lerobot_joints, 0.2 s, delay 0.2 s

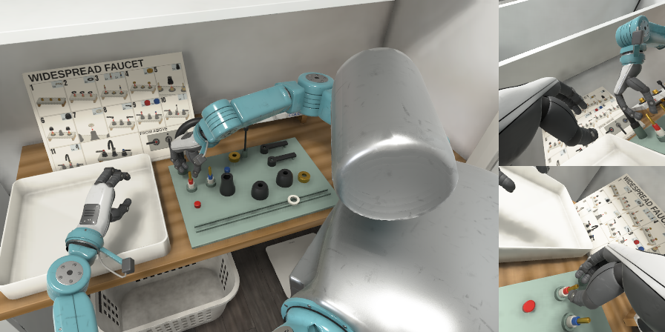R joints 96 26 -82 103 52 -86 72, 567 -66 84, 0 0 -100, 100 6 0, 25, tips 15 27 124, 21 67 125, 4 67 125. L joints 48 42 -34 98 126 -29 -57, 588 109 148, 35 -78 -52, -37 39 -84, 40, tips 15 -19 124, 21 -75 125, 4 -74 125. Torso joints 230. Base. Camera 81 375 709, 40 -60 -69, -82 -57 2
{"right_j1.pos": 96.2, "right_j2.pos": 26.2, "right_j3.pos": -81.6, "right_j4.pos": 103.4, "right_j5.pos": 51.6, "right_j6.pos": -86.0, "right_j7.pos": 72.3, "right_grip.pos": 26, "right_thumb_x.pos": 15.3, "right_thumb_y.pos": 27.1, "right_thumb_z.pos": 124.2, "right_index_x.pos": 21.0, "right_index_y.pos": 66.7, "right_index_z.pos": 125.0, "right_middle_x.pos": 4.0, "right_middle_y.pos": 66.7, "right_middle_z.pos": 125.0, "left_j1.pos": 48.3, "left_j2.pos": 42.3, "left_j3.pos": -33.9, "left_j4.pos": 98.2, "left_j5.pos": 125.9, "left_j6.pos": -29.3, "left_j7.pos": -57.1, "left_grip.pos": 42, "left_thumb_x.pos": 15.0, "left_thumb_y.pos": -19.2, "left_thumb_z.pos": 124.5, "left_index_x.pos": 21.1, "left_index_y.pos": -74.6, "left_index_z.pos": 125.2, "left_middle_x.pos": 4.3, "left_middle_y.pos": -74.3, "left_middle_z.pos": 125.1, "t1.pos": 230.1, "forward.pos": 0.0, "left.pos": 0.0, "turn_left.pos": 0.0}

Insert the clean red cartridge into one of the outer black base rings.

{"right_j1.pos": 92.5, "right_j2.pos": 26.3, "right_j3.pos": -83.4, "right_j4.pos": 103.2, "right_j5.pos": 47.5, "right_j6.pos": -83.6, "right_j7.pos": 73.5, "right_grip.pos": 25, "right_thumb_x.pos": 15.4, "right_thumb_y.pos": 27.0, "right_thumb_z.pos": 124.2, "right_index_x.pos": 21.0, "right_index_y.pos": 66.7, "right_index_z.pos": 125.0, "right_middle_x.pos": 4.0, "right_middle_y.pos": 66.7, "right_middle_z.pos": 125.0, "left_j1.pos": 48.3, "left_j2.pos": 42.3, "left_j3.pos": -33.9, "left_j4.pos": 98.2, "left_j5.pos": 125.9, "left_j6.pos": -29.3, "left_j7.pos": -57.1, "left_grip.pos": 42, "left_thumb_x.pos": 14.5, "left_thumb_y.pos": -18.7, "left_thumb_z.pos": 124.2, "left_index_x.pos": 21.1, "left_index_y.pos": -74.7, "left_index_z.pos": 125.2, "left_middle_x.pos": 4.3, "left_middle_y.pos": -74.7, "left_middle_z.pos": 125.1, "t1.pos": 230.1, "forward.pos": -0.1, "left.pos": 0.0, "turn_left.pos": 0.0}
